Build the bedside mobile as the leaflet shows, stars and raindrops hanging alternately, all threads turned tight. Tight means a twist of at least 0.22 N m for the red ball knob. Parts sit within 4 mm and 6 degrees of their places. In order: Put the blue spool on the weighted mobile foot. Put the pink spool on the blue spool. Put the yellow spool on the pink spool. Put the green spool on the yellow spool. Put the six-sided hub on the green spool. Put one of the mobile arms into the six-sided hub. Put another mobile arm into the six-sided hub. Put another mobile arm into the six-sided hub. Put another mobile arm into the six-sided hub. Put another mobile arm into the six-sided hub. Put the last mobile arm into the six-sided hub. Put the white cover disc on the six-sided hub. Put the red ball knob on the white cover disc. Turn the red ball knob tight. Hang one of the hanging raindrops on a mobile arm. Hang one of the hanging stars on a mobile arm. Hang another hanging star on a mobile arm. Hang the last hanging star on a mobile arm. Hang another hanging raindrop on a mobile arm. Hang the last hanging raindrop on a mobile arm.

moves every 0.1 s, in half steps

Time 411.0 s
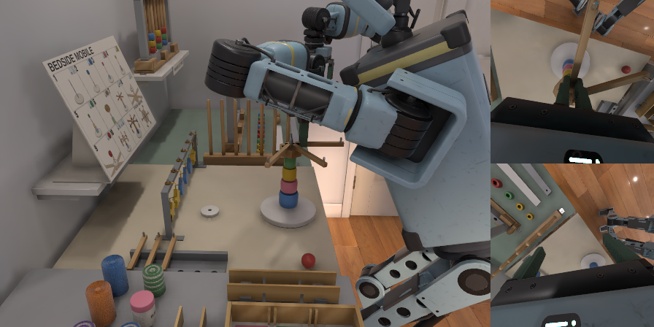C525 R555582588500600500588500452110e624539620 L537603506500600500491500400011e491536446

L499502483498552499500
L497502485498552499500
L495502485498550499500
L495502488500540500500
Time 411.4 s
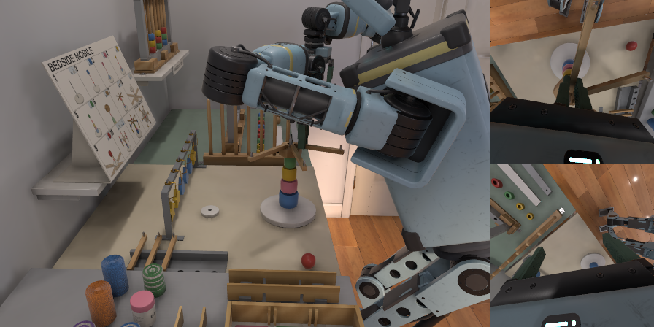C525 R555582588500600500588500452110e624539620 L537603503500600500455500411011e489539443

L497502492500528500500
L498502496498514499500
hold
hold
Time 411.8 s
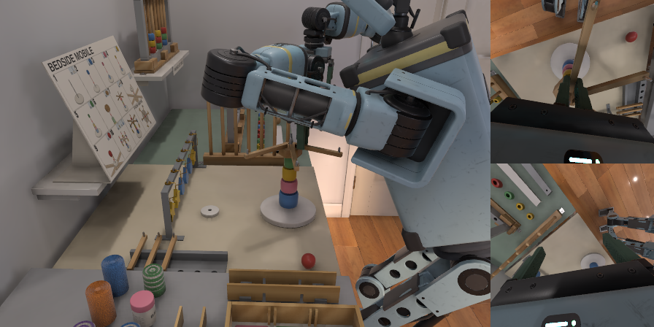C525 R555582588500600500588500452110e624539620 L536603502500600500446500416011e489540441

L498502499500500500510
L498502499500500500508
hold
L502500501500498500500
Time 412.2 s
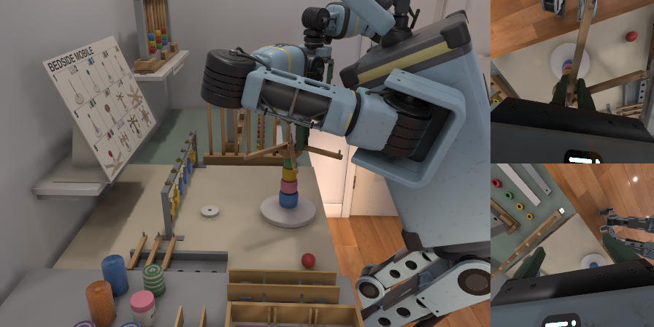C525 R555582588500600500588500453110e624539620 L536603502500600500446500416019e488540441

L502496501
L500478500
L497460497500498500500e505472488
L492460485498492499500
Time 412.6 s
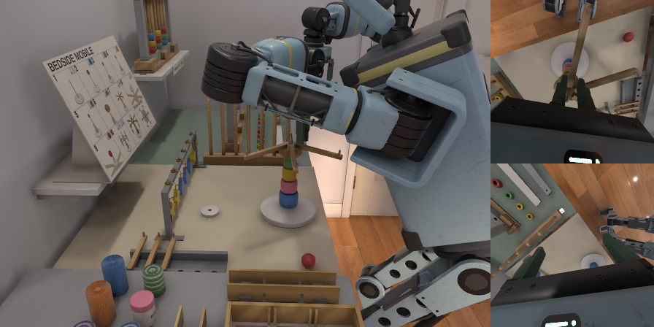C525 R555582588500600500588500452110e624539620 L536597501500600500448500415019e489537440

L481470470500484497509
L460486452500470497500
L439498439500456500500
L427514437500450500500
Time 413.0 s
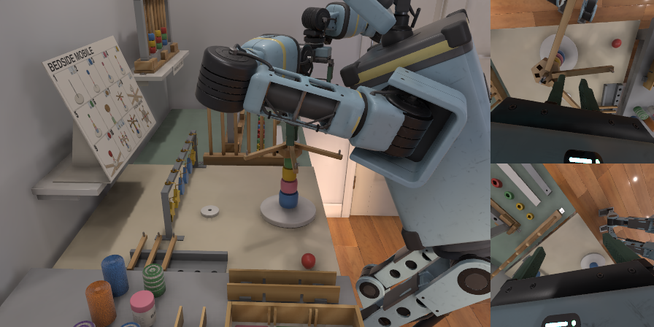C525 R555582588500600500588500453110e624538620 L526595490501600500472501404028e488536425

L421526442500448500500
L421536445500448500500
L421542445500446500500e515526412
L421546445499446502500
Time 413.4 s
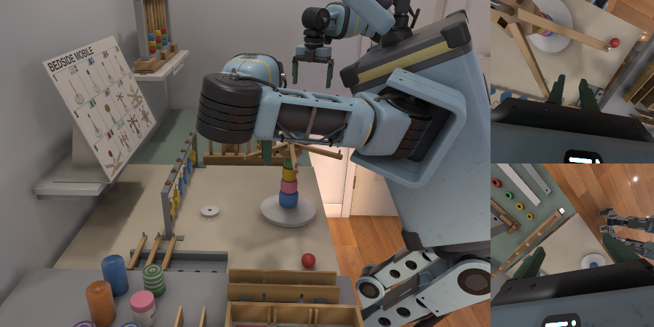C525 R555582588500600500588500453110e624539620 L508603478502600501512501401028e490543404

L421546448499448502500
L421546448499448502500
L421548445499446502500
L422548446499446502500
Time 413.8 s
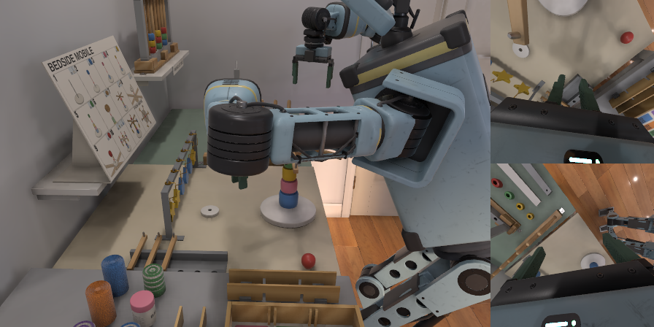C525 R555582588500600500588500452110e624539620 L491614465501600501551500414028e494550389

L422546446499448502500
L422546446499448502500e518516468
L422548446499448502500
L421548448499448502500
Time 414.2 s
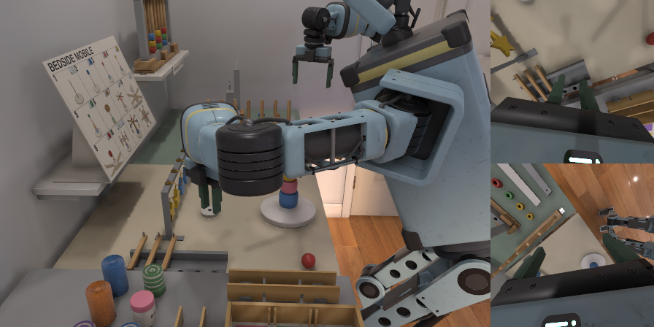C525 R555582588500600500588500452110e624538620 L473624454500600500581500441028e498555382

L422550446500448500500
L424548447499448502500
L425550449499450502500
L428554451499452502500
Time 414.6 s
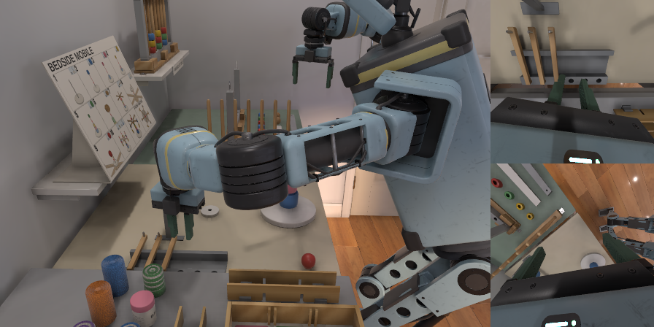C525 R555582588500600500588500453110e624539620 L456635442500600500597500476028e499559380

L437558456499456502500e491514513
L457552470499470502500
L478540486502486501500
L491522495502494501500
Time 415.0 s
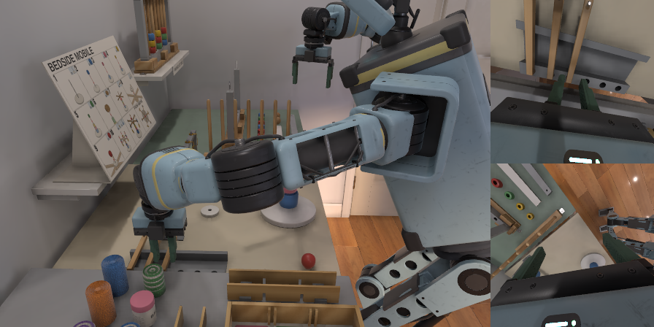C525 R555582588500600500588500452110e624539620 L448646436500600500600500496028e498563383

hold
hold
L502500501
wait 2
L498512506498502499500
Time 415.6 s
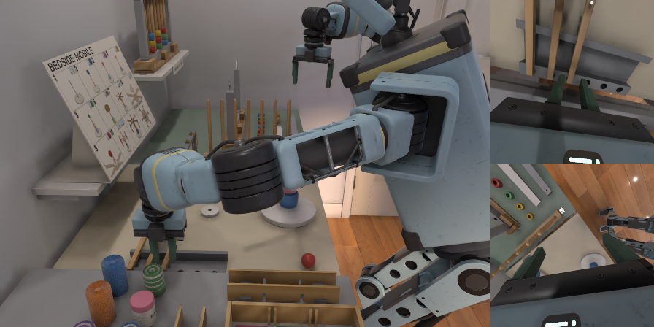C525 R555582588500600500588500452110e624539620 L448646436500600500600500496028e497563383

L495524509498504499500
L496528507
L499522502500500500472
L500514500
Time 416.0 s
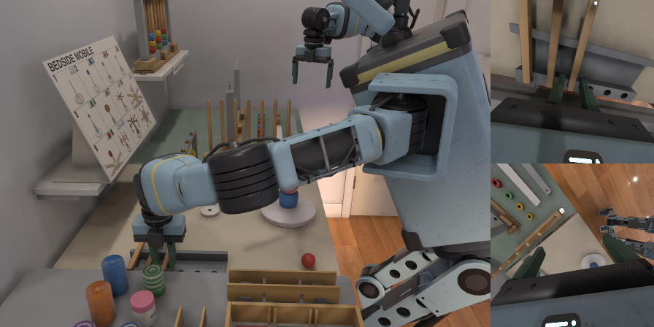C525 R555582588500600500588500453110e624539620 L448651438501600500600499494024e496565386

L500506500
hold
hold
hold
hold
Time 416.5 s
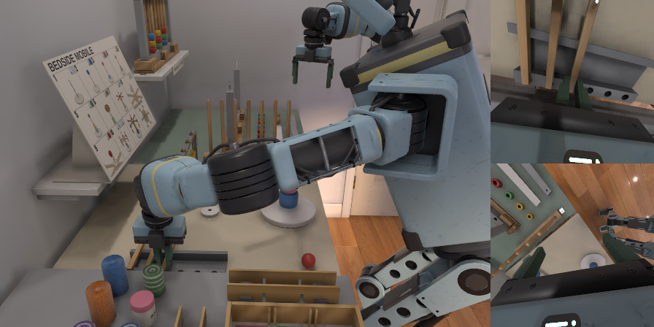C525 R555582588500600500588500453110e624539620 L448652438501600500600499494011e496566386

L500482500
L500460500
L505446507502502501500
L515440513503504500500
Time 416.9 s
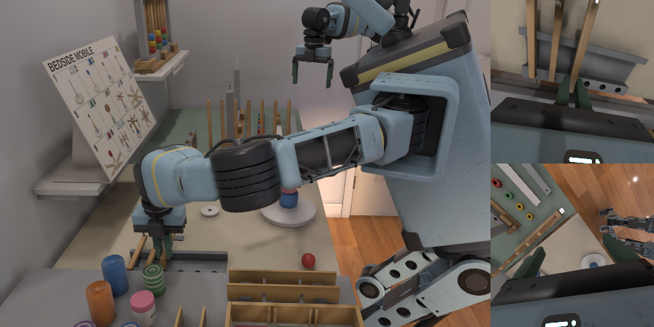C525 R555582588500600500588500452110e624539620 L448643439500600500600500493011e497563384

L532432528507506498500
L548426542511508499500e514472478
L557426547513508498500
L560426550514510496500
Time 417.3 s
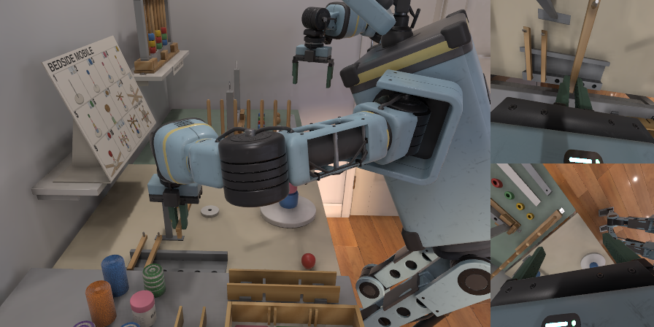C525 R555582588500600500588500452110e624539620 L459627447501600508599500488011e500558380

L562428551514510496500
L562428554514510496500
L562430554514512496500
L563430552513512498500
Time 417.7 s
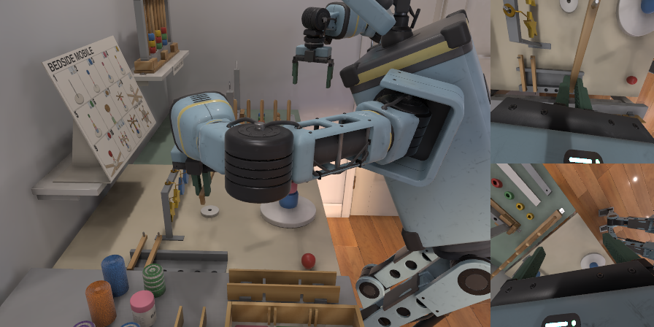C525 R555582588500600500588500452110e624539620 L473611459504598518598500479011e501554378

L566432552513512498500e498476506
L568434553511514496500e492474512
L570442553507518495500e488474526
L576454553504522495500e482476532
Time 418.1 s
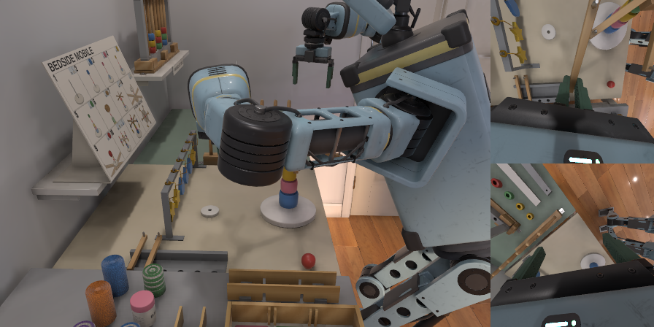C525 R555582588500600500588500453110e624539620 L488597470509597524595500467011e500549381

L580466554498528499500e475474550
L585474555494530500500e471470564
L588480555492532501500e470466577
L588482555490532502500
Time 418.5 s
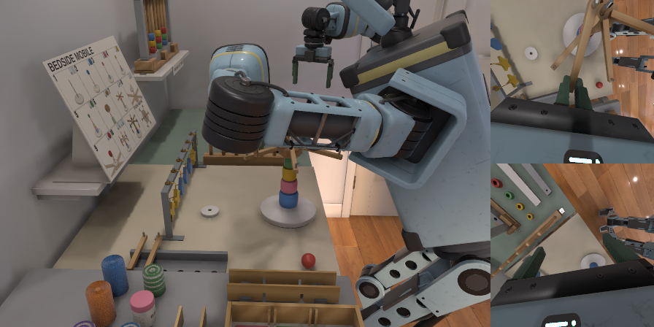C525 R555582588500600500588500452110e624539620 L507592482513598516584498446011e494542394

L586486556490532505500
L585486555490532505500
L585488555490532505500
L582492558492534506500
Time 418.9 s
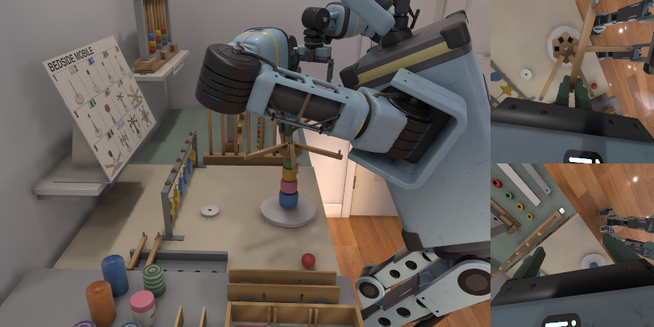C525 R555582588500600500588500452110e624539620 L526589495511599505569497427011e489534417

L577500561493534508500
L564508561495532509500e515474611
L537514556496528510500
L509520548499522513500
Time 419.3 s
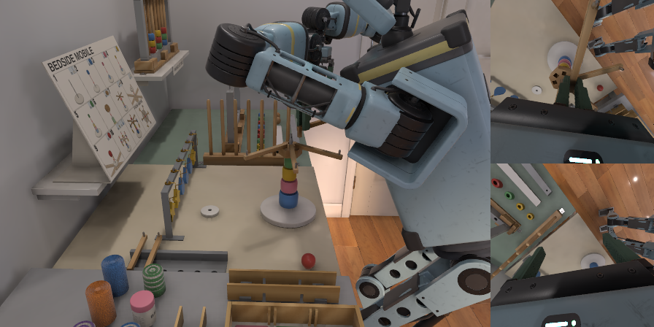C525 R555582588500600500588500452110e624539620 L537591508503600499551498414011e492529442

L494528532501514508500
L491528516500508506500
L495518506
L499506502502502501500
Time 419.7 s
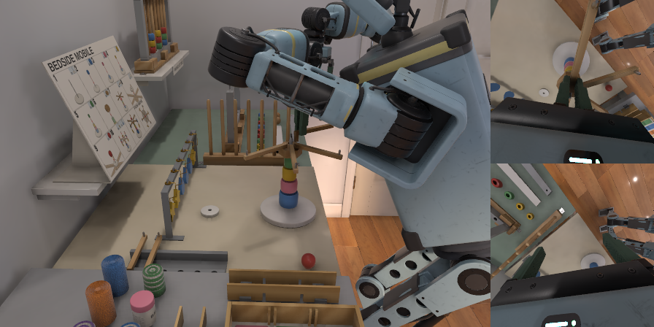C525 R555582588500600500588500453110e624539620 L536596511500600500546500411011e493531448

hold
hold
L501506496500496500500
L502512494500494500500
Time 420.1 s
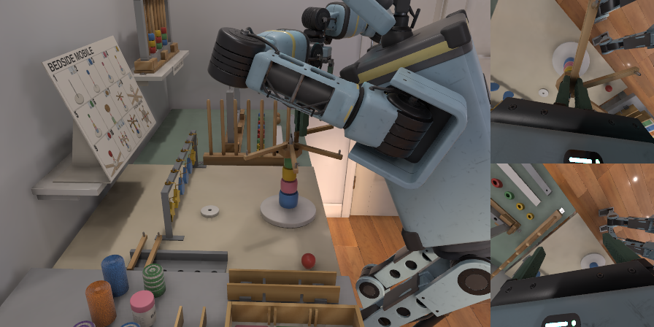C525 R555582588500600500588500453110e624539620 L536597510499600500547500412011e493531448

L500516497
L500518500
L501518498498504499500
L503516497498510499500
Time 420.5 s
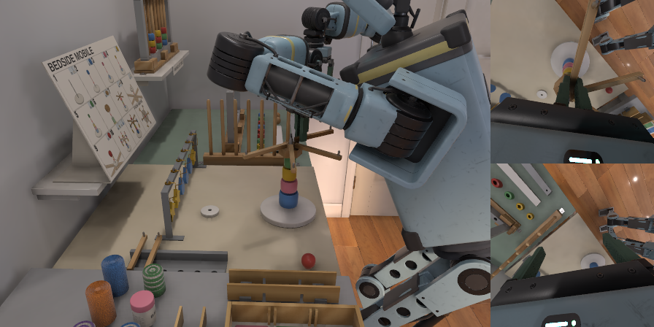C525 R555582588500600500588500452110e624539620 L536600510500600499546500411011e492533448

L502514494500522500500
L504512490500536500500
L503508487500544500500
L502504486500548500500
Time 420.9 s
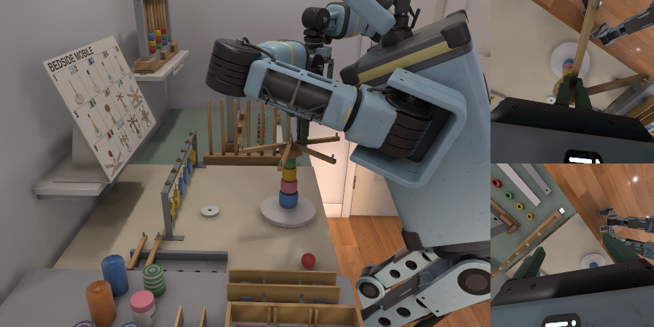C525 R555582588500600500588500452110e624539620 L537603508499600500519500402011e491536447

L502502486500550500500
L500500484500552500500
L499500483498552499500
L497500485498550499500e495504485
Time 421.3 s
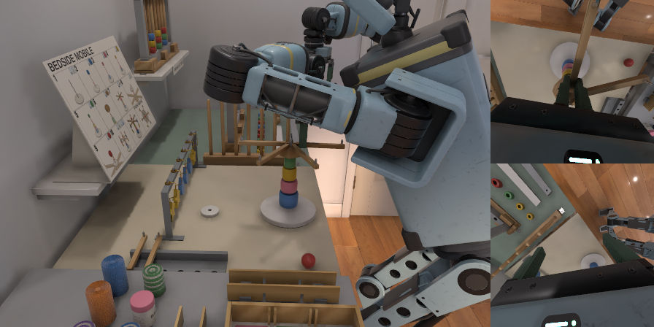C525 R555582588500600500588500452110e624539620 L537603504500600500480500402011e490539445

L498500487500548500500
L496500486500548500500
L496500489500538500500
L495500493500526500500
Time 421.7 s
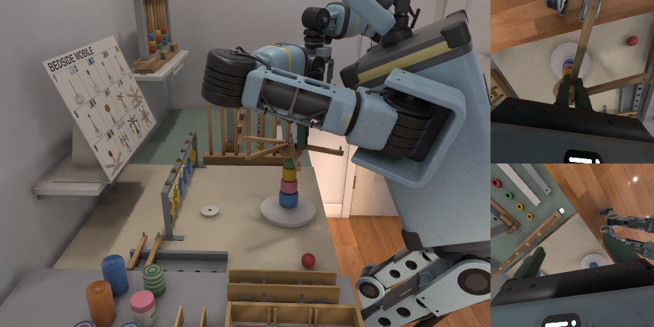C525 R555582588500600500588500452110e624539620 L536603502500600500450500413011e489540442

L497500497500514500500
hold
hold
L500500500500500500510
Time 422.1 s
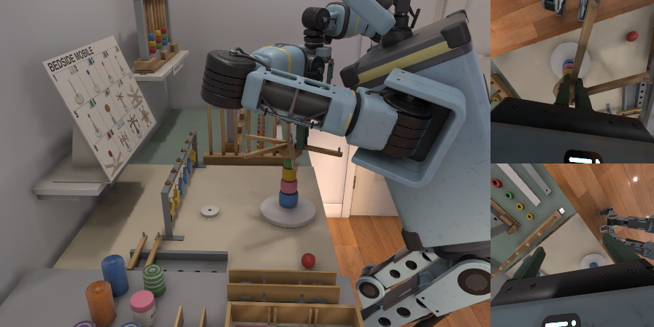C525 R555582588500600500588500452110e624539620 L536603502500600500447500415012e488540441

L500500500500500500508
hold
hold
L500498500
L500480500
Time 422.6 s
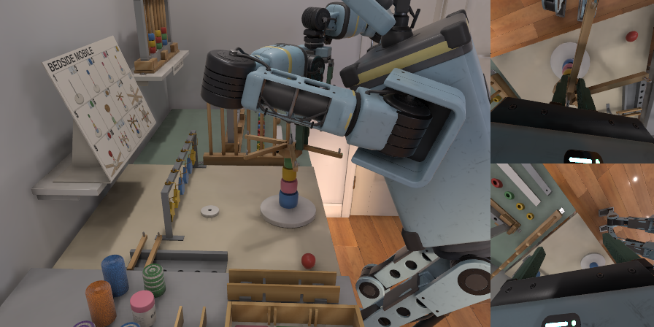C525 R555582588500600500588500452110e624539620 L536602502500600500447500415019e488540441

L500462497
L493460486500494497500
L482468471500486497509
L463482454498474499500
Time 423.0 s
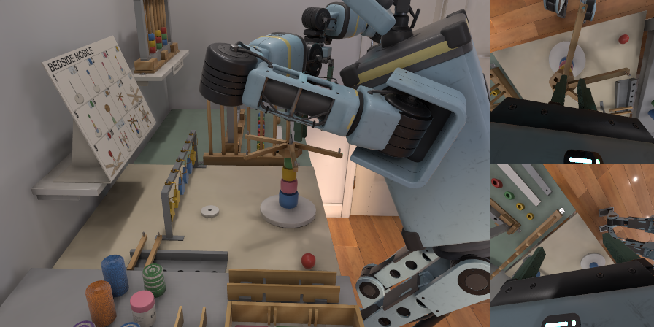C525 R555582588500600500588500453110e624539620 L533594497501600500453501412027e489537436

L443498443498462499500e493504407
L429512441500456497500e498512398
L421522445500454500500
L418532448499452502500
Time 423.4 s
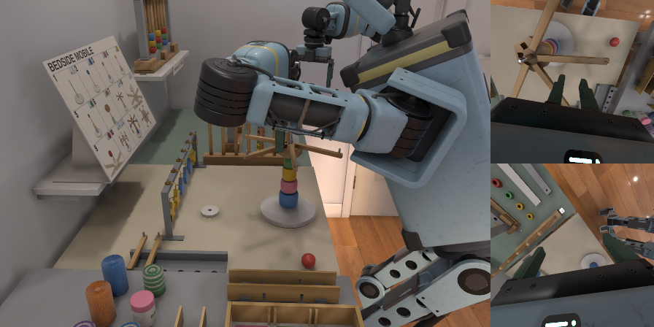C525 R555582588500600500588500453110e624538620 L517597485502600501485501401028e488539415

L420538449499450502500
L418540451499450502500
L420540452499452502500
L421542450500452500500
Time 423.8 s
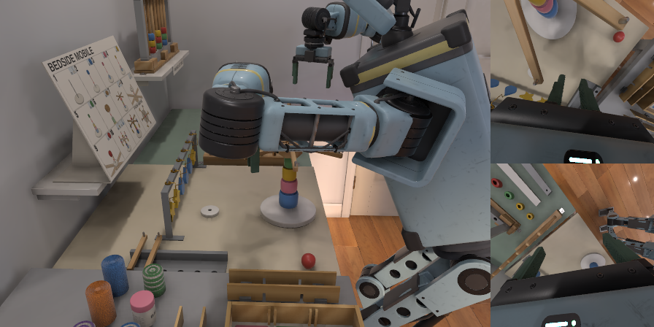C525 R555582588500600500588500453110e624539620 L499606474501600501523500403028e491547398

L420542452500452500500e519520448
L420544452499452502500
L419542453499452502500
L420544452499452502500
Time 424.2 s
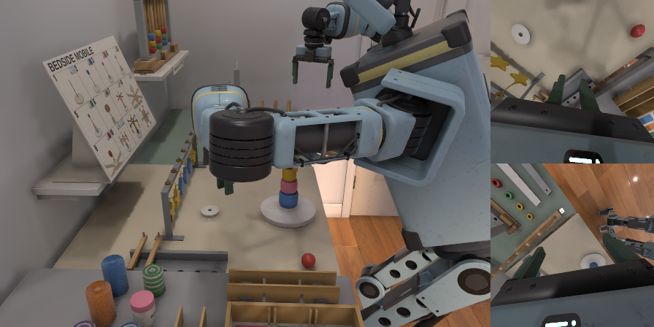C525 R555582588500600500588500452110e624539620 L482616463501600501557500418028e495552388

L420544452499452502500
L420542452499452502500
L420542452499452502500
L420544452499452502500
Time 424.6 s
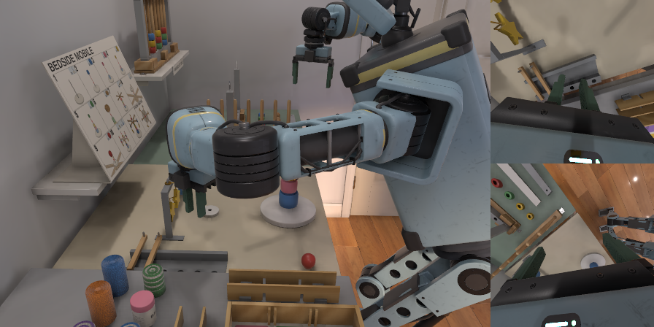C525 R555582588500600500588500452110e624539620 L464625452501600500583499444028e497557384

L422544453499452502500e499510502
L422546453499452502500e495510509
L422548456499452502500e491516516
L426552457499456502500e490522518
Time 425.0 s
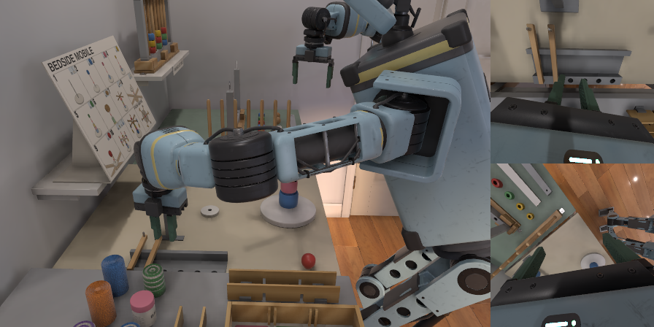C525 R555582588500600500588500452110e624538620 L447636442501600500598499478028e496560386

L435552462499462502500e489522522
L457546473502474501500e490522518
L476536488502486501500e494516513
L494524495e496512507
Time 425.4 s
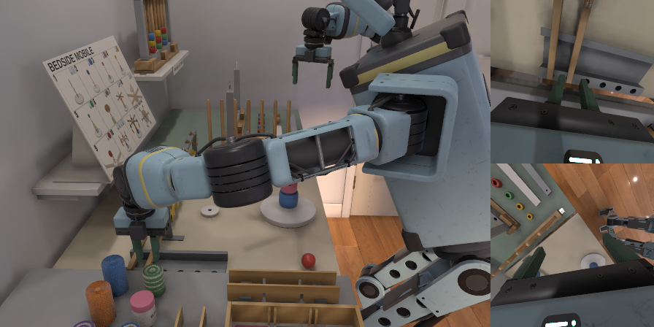C525 R555582588500600500588500453110e624539620 L438646437501600500600499495028e494565390

Le500500503
L500500500499500502500
hold
hold
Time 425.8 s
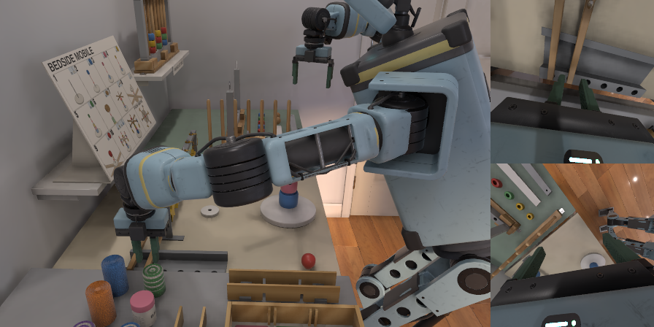C525 R555582588500600500588500453110e624538620 L438646437500600499600500495028e494565390

L498512506
L496526507
L498530506
L497524503502500501472
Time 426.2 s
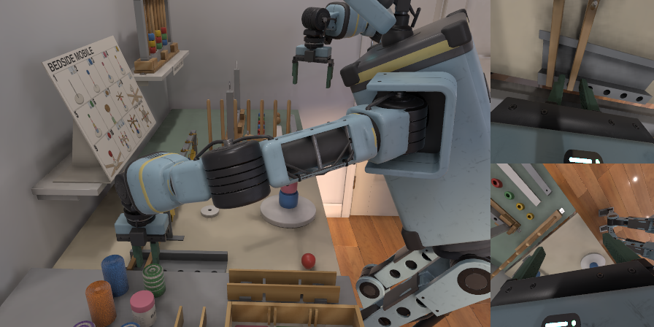C525 R555582588500600500588500453110e624538620 L438651438500600500600500495028e493567392

L499514502
hold
hold
hold
hold
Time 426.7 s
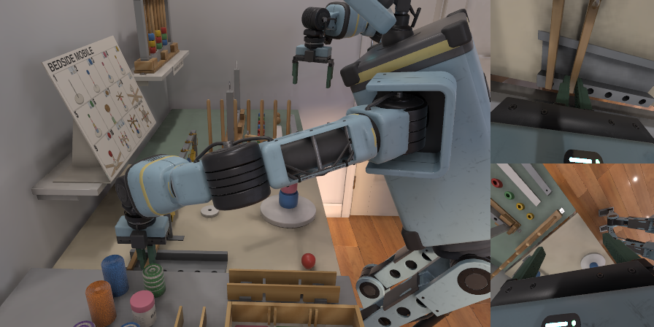C525 R555582588500600500588500452110e624538620 L437652438500600500600500495011e493568393

L500480500
L502458501
L510442504501504498500
L522438506503508497500
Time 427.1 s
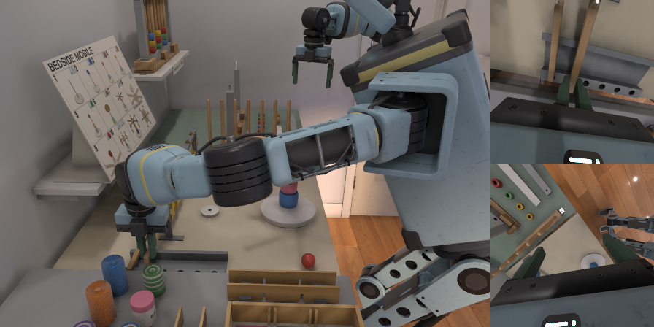C525 R555582588500600500588500452110e624538620 L439642439500600501600500493011e494564390

L542432515505514497500
L561428527508518497500
L570426542510518498500
L572428549511514496500e513472479
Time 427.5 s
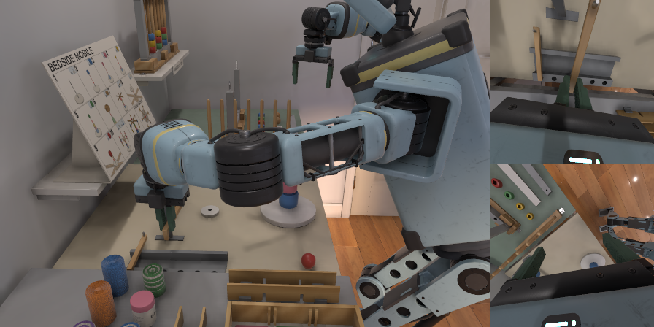C525 R555582588500600500588500452110e624538620 L452627446502600507598500481011e498559382

L570430553512512495500
L571432556512512495500
L571432556512510495500
L571432556512510495500
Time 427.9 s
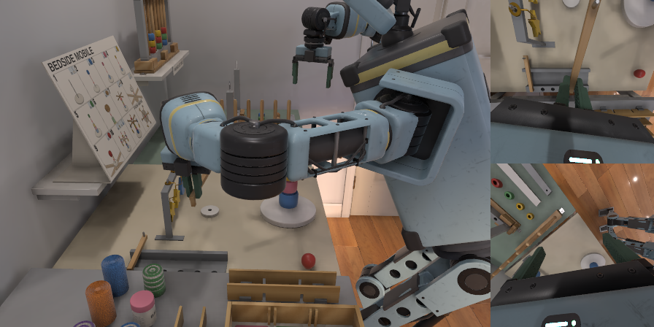C525 R555582588500600500588500452110e624538620 L468611458505599516596499473011e500555380

L572432557512512495500
L575434557512512495500
L576442556508516497500e490474518
L580450554504520495500e487472531
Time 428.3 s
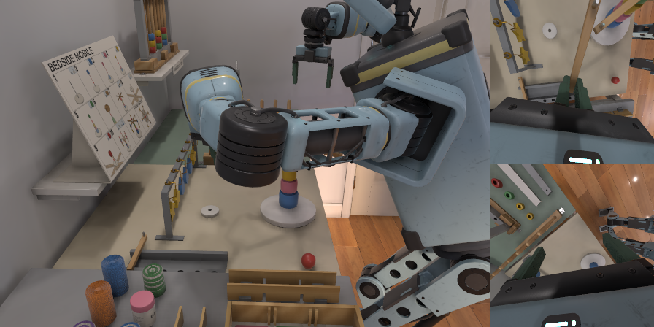C525 R555582588500600500588500452110e624538620 L485598470510597522592499462011e499550382

L585460555500524497500e480472541
L588472555496526499500e476472556
L590478555493528502500
L592482556492530503500
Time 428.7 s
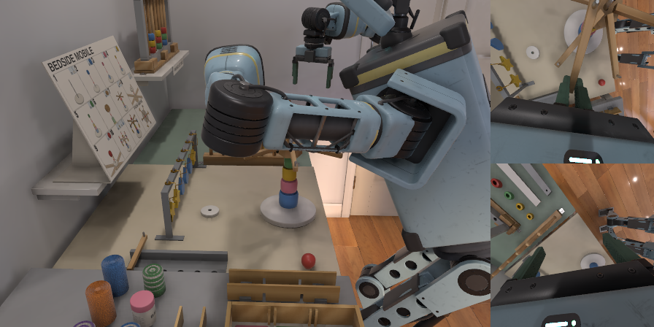C525 R555582588500600500588500453110e624539620 L504592482513598515583498444011e493544394

L592484556492530503500
L592486556490530502500
L591488557492530503500
L589490559493530505500e498462615
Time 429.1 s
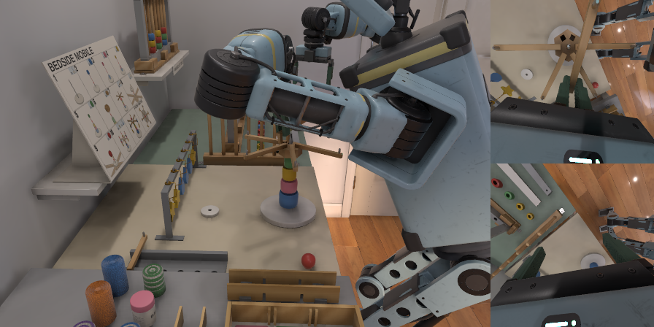C525 R555582588500600500588500452110e624539620 L524589495512599505568495427011e489536417

L582496561493530508500e507464617
L571504562495530509500e514474615
L542516558498528511500
L512522550501522511500
